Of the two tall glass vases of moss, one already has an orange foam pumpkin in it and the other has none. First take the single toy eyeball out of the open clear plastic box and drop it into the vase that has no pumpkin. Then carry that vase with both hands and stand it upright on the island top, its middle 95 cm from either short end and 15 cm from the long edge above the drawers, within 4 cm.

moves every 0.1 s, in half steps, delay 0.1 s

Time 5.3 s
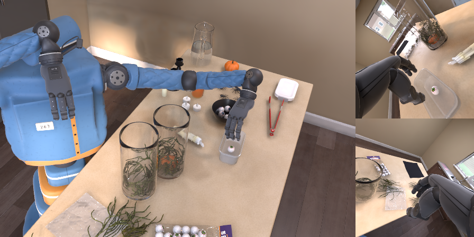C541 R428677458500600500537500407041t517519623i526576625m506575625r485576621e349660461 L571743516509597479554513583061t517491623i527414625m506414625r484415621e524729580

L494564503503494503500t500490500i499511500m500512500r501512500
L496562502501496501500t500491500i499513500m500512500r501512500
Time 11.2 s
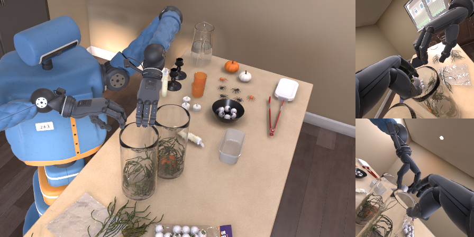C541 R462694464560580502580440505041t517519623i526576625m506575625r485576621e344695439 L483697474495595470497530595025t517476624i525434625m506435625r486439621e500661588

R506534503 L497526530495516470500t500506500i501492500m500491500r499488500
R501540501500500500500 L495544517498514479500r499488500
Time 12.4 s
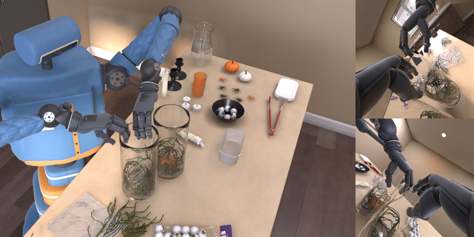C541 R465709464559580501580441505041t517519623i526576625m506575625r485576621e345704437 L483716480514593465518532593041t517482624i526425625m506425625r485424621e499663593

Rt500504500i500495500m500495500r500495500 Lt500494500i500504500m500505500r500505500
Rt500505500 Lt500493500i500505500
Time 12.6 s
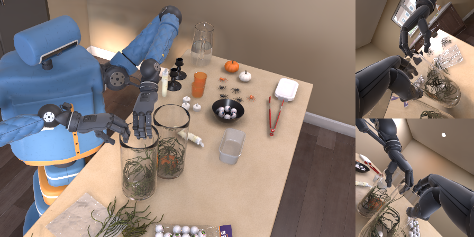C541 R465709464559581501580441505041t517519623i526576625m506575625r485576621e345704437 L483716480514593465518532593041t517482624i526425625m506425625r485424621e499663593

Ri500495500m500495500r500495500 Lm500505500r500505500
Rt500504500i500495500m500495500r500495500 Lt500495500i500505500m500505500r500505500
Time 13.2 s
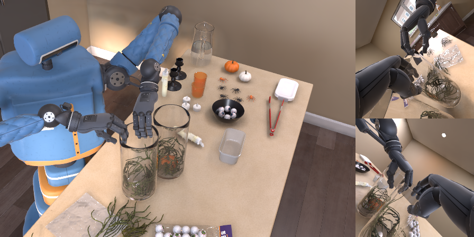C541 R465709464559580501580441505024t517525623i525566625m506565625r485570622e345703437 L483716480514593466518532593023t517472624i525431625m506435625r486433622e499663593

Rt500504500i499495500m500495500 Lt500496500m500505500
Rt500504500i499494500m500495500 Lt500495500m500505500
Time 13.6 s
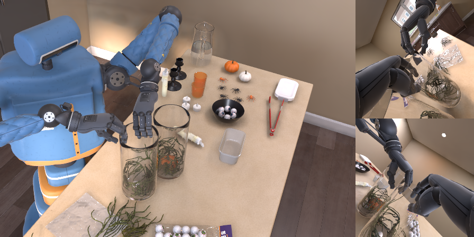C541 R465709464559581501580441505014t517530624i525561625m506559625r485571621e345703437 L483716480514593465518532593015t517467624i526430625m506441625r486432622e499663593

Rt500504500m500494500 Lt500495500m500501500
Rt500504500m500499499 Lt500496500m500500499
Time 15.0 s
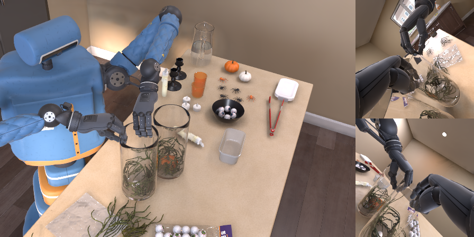C541 R465709464559581501581441505001t517539622i525558624m506556625r485569621e346703437 L483716480514593467518531593002t517458623i525438623m506442625r486433621e499663593

R493490502499502499500 L496490499497502500500i500506498
R489480500497504500500 L494480497496504502500t504475488i500507498m500511495
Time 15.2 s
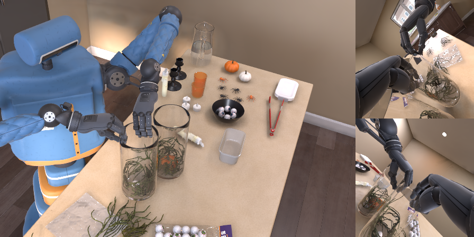C541 R465709464558581501581442505001t517539622i524558624m506556625r485569621e346703437 L483716480514593466518531593001t517458623i525438623m506443625r486433621e499663593

R487462496497506500500 L493464493494506503500i500504499
R486446492497508500500 L491450486493506502500i500502500
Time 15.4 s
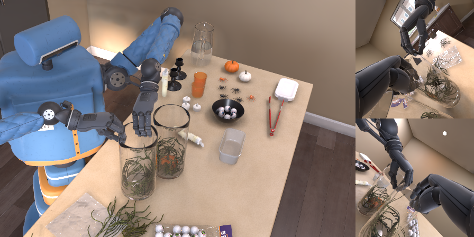C541 R464707463557582499582443504001t517539622i524557624m506556625r486568621e345702438 L483714479512593466520531593001t517459623i525440622m506443625r486433621e501664593

R492436482497508497500 L499440475493508499500
R503432470498508493500 L513430466496508496500
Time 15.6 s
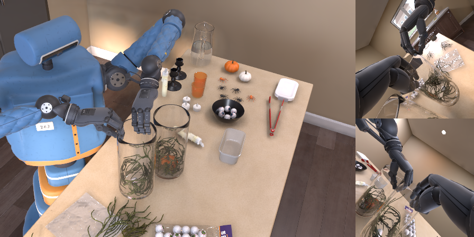C541 R463701462557582497582443502001t517539622i524557624m506556625r486568621e345698438 L482709477511593464522533592000t517458623i525440622m506443625r486433621e503666592

R522442463500506489500 L530432459498506493500
R537456458504504484500 L545442458500502489500
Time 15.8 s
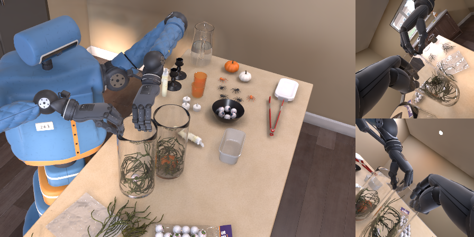C541 R465694458559581495581441500001t517539622i524557624m506556625r486568621e345695439 L484702473511593464526532591000t517458622i525440622m506443625r486433621e505667588

R550472459507502481500 L555456459502500483500
R557486460506502479500 L563464463502502480500
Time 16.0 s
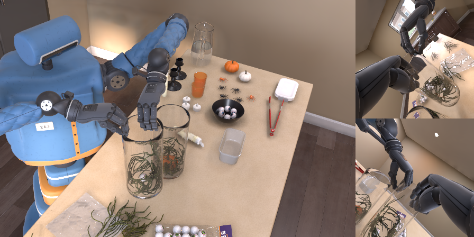C541 R470691453563578496578437498001t517539622i524557624m506556625r486568621e348695440 L490697468516593466528529591000t517458622i525440622m506443625r486433621e506666583

R563498466509502476500 L568474465504502479500
R567508470511502474500 L573482470506500479500
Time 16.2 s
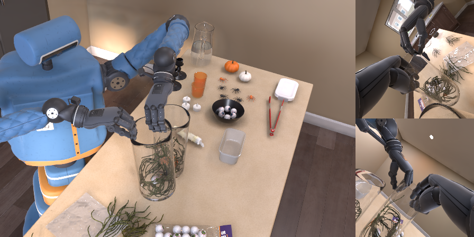C541 R477690449568573498573432496001t517539622i524557624m506556625r486568621e353697441 L498694464522592468531525592000t517458622i525440622m506443625r486433621e507665578

R567518473511504474500e551538513 L571488474508500477500m500512494
R569524477511504474500e554530518 L571494477508502477500
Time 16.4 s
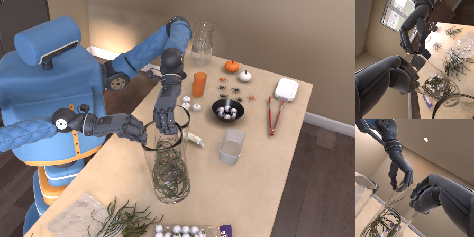C541 R485691446574567500567426492001t517539622i524557624m506556625r486568621e359701442 L507694460529591472533518593000t517458622i525440622m506443625r486433621e507664573

R569530480511504477500e562534525 L570502481506502479500
R569536485511504477500e565542531 L569508482506502479500
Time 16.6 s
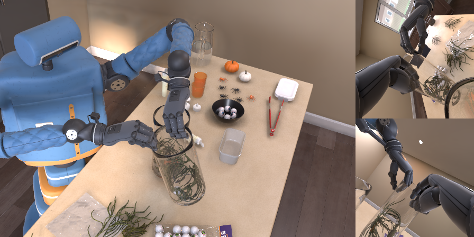C541 R494694443579561502561421488001t517539622i524557624m506556625r486568621e365704443 L515694457536590475536511593000t517458622i525440622m506443625r486433621e508664568

R565542490509504479500e566550535 L565514487505504480500
R562548493508506480500e569558543 L562522490505504483500
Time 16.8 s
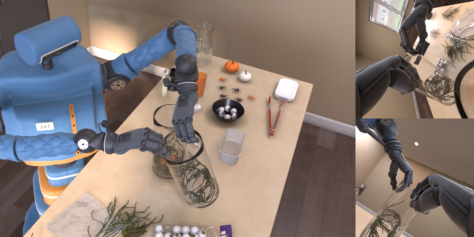C541 R502698442583555503555418484001t517539622i524557624m506556625r486568621e371707447 L524696455543588478537505593000t517458622i525440622m506443625r486433621e508664565

R555548497508506483500e568556548 L556526493505504486500
R545548501507504487500 L545526496501504487500t503476489m500513493
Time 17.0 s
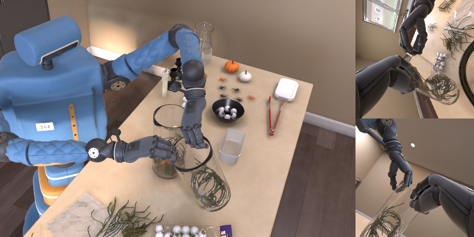C541 R509704441587550503549415481001t517539622i524557624m506556625r486568621e378712451 L531700454547586480539500592000t517458622i525440622m506442625r486433621e510666562

R534544502503506491500 L531526499500504492500
R523536502500506494500 L524524501497504494500
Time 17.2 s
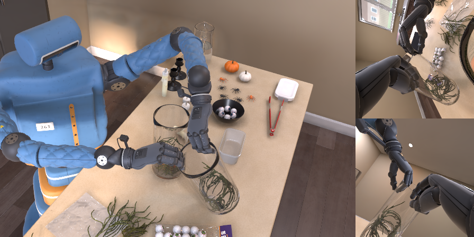C541 R514709440588547503547414478001t517539622i524557624m506556625r486568621e384717456 L536704453550584481541497591000t517458623i525440622m506442625r486433621e511668560

R513528504500504494500i499489496m500491495r500496499 L514518502
R504520504 L506512503496502499500
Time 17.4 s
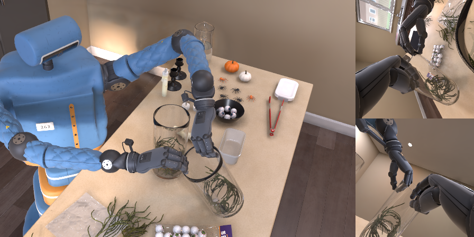C541 R517713440589546502545414478001t517539622i524557624m506556625r486568621e388719459 L539708453551584480542497591000t517457623i525440622m506442625r486433621e513670559

R499510504 L499502501
hold
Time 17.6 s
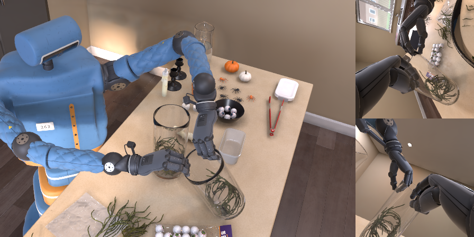C541 R518715440589545501545413478001t517539622i524558624m506556624r486568621e390721461 L540710453551584480542496591000t517457623i525440623m506442625r486433621e514671559

hold
Li500501500m500514492
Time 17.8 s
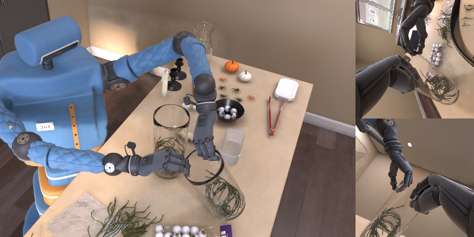C541 R518715440589545501545413478001t517539622i524558624m506556624r486568621e390721461 L540710453551584480542497591000t517458623i525440623m506442625r486433621e514671559

R494498503
L494490503
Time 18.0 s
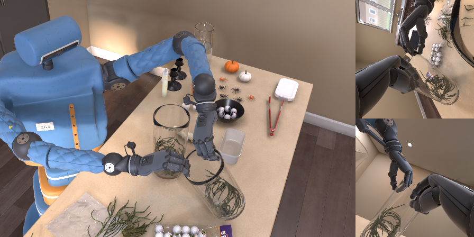C541 R518715440589545501545413478001t517539622i524558624m506556624r486568621e390721461 L540710453551584479542497591000t517458623i525440623m506442625r486433621e514671559

hold
hold
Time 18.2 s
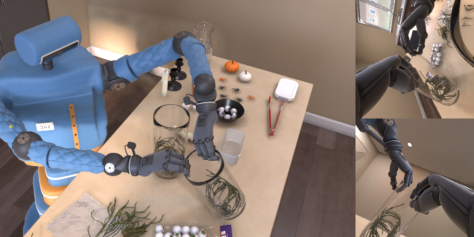C541 R518715440589545501545413478001t517539622i524558624m506556624r486568621e390721462 L540710453551584480542497591000t517458623i525439623m506442625r486433621e514671559

R493500504t502512496i500494498m500495498r500498499 L494492503
R494504503t500501500i500499500m500499500r500499500 L494494503
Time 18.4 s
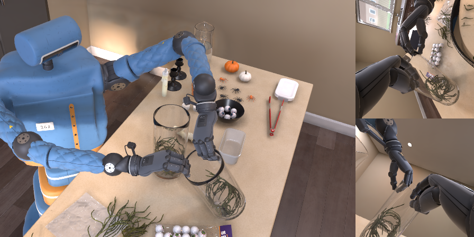C541 R518715440589545501545413478001t517539622i524558624m506556624r486568621e390721462 L540710453551584480542497591000t517458623i525439623m506442625r486433621e514671559

R494504503t500499500i500501500m500501500r500501500 L494496503
Rt500499500i500501500m500502500r500502500 L494496503
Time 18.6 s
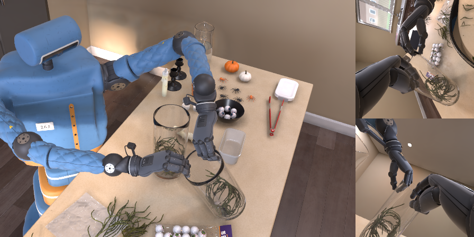C541 R518716440589545501544413478004t517538623i525559624m506557625r485569621e390721462 L540711453551584479542497591000t517458623i525439623m506442625r486433621e514672559

R492498503t500498499i500501499m500502499r500502500
R489490500t500497500i500502500m500502500r500503500
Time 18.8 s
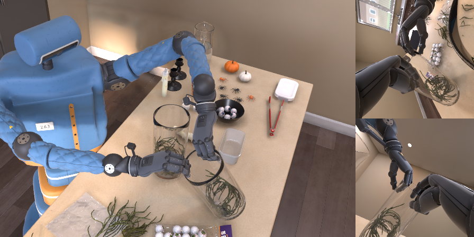C541 R518716440589545501544413478006t517537623i525560624m506558625r485570621e390722462 L540711453551584479542497591000t517458623i525439623m506443625r486433621e514672559

R483478498t500489500i501509500m500511500r499507500
R477468498t500485501i501515501m500514499r499515500 L497496503
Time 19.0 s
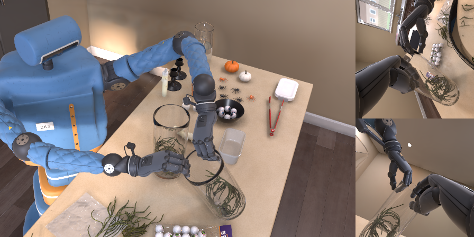C541 R518715440589545501544413478009t517535622i525561624m506560625r485572621e390722461 L540711453551584479542497591000t517458623i525439623m506443625r486433621e514672560

R473462499i501511501m500512500 L506494505495500506500
R469456498i500505500m500506500r500505500 L520494511492500512500
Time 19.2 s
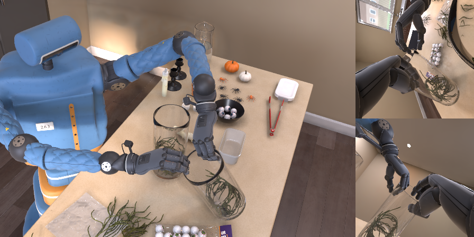C541 R515711439589545501544413478029t517525623i526571625m506570624r484581621e388722459 L540711453550584479542497591000t517458623i525439623m506443625r486433621e514672560

R463452495r500498500 L542494517491500519500
R456450491r500495500 L556496522488500527500
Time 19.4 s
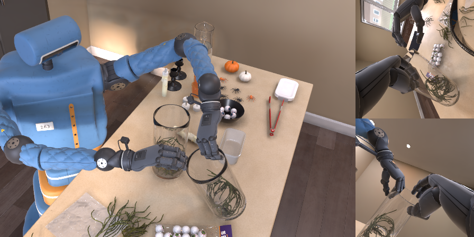C541 R512706438589545501544413478035t517521623i526573625m506573625r484584621e385721457 L544711455546586477542502591001t517458623i525439623m506443625r486433621e516674561

R447452486r500495500 L564500525485500530500
R443454485500498497500r500495500 L566504526485500530500
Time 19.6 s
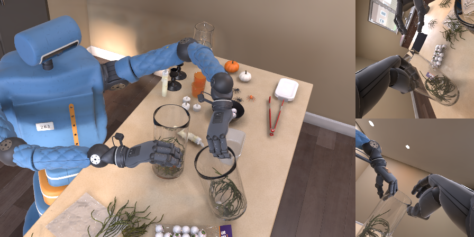C541 R508701437589545501544413477036t517521623i526573624m506573625r484581621e381720453 L551711457535590474541510591001t517458623i525439623m506443625r486433621e518679561

R452464487r500495500 L560508524487500529500
R464478494r500495500 L553508520489500526500
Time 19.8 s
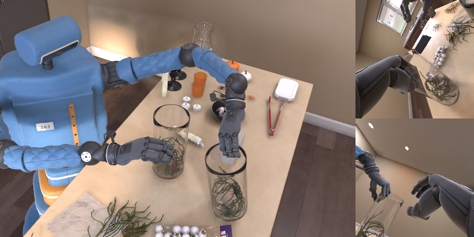C541 R502697434590544501543412478036t517521623i526573624m506573625r485578621e376719449 L558713460524592470540519590000t517458623i525439623m506443625r486433621e521684560

R479488499499498499500r500496500 L544508517491500521500
L534506513489500517500
